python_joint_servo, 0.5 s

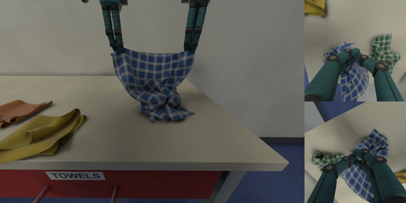R joints 124 57 -86 89 -75 84 76, 557 -120 996, 10 3 -99, -95 31 -8, 0, tips 0 -6 146, 12 5 148, -12 -1 146. L joints 112 51 -66 86 -89 98 66, 567 111 994, 11 1 -99, 99 10 11, 0, tips 0 6 146, 12 2 145, -12 -6 148. Torso joints 415. Base. Head 0 26. Camera 192 0 977, 90 0 -44, 0 -100 0
right.servo_j([2.171, 0.998, -1.507, 1.561, -1.314, 1.467, 1.333])
right.gripper.move(0.000)
right.move_thumb(0.000, -0.006, 0.146)
right.move_index(0.012, 0.005, 0.148)
right.move_middle(-0.012, -0.001, 0.146)
left.servo_j([1.954, 0.889, -1.154, 1.501, -1.550, 1.707, 1.149])
left.gripper.move(0.000)
left.move_thumb(0.000, 0.006, 0.146)
left.move_index(0.012, 0.002, 0.145)
left.move_middle(-0.012, -0.006, 0.148)
torso.move(0.415)
base.move(0.000, 0.000, 0.000)
head.move(0.000, 0.451)

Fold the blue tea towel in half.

right.servo_j([2.223, 1.043, -1.460, 1.575, -1.322, 1.541, 1.041])
right.move_thumb(0.000, 0.006, 0.141)
right.move_index(0.012, -0.006, 0.143)
right.move_middle(-0.012, -0.007, 0.143)
left.servo_j([2.018, 0.917, -1.120, 1.521, -1.522, 1.761, 1.066])
left.move_thumb(0.000, -0.005, 0.141)
left.move_index(0.012, 0.007, 0.143)
left.move_middle(-0.012, 0.005, 0.143)
